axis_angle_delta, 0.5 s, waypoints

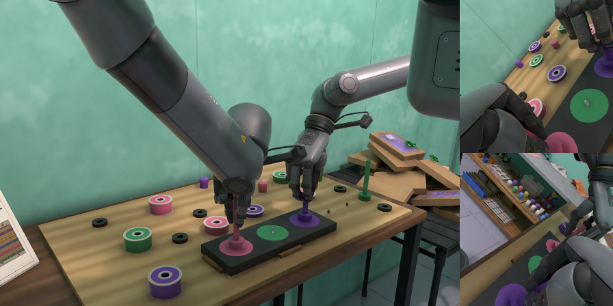R 413 -93 99, 1 -1 -100, -14 99 -1, 1, tips 17 39 123, 24 55 124, 6 57 124, -13 41 60. L 429 98 99, 0 1 -100, -88 47 0, 0, tips 17 -38 123, 24 -54 124, 6 -56 125, -13 -40 60. Camera -78 562 447, 72 -63 -31, -66 -75 0

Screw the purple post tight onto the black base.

right position: 0.1 0.2 0.1; rotation: 0.01 -0.01 -1.00 58.4; gripper: 0.0; thumb: 0.4 3.0 -1.5; index: -0.1 -1.4 -0.6; middle: 0.0 -1.5 -0.8; ring: 0.0 0.1 -0.3
left position: 0.0 0.2 0.0; rotation: 0.00 0.00 -1.00 52.9; gripper: 0.0; thumb: 0.4 -2.9 -1.4; index: -0.1 1.3 -0.5; middle: 0.0 1.7 -1.0; ring: 0.0 -0.1 -0.3
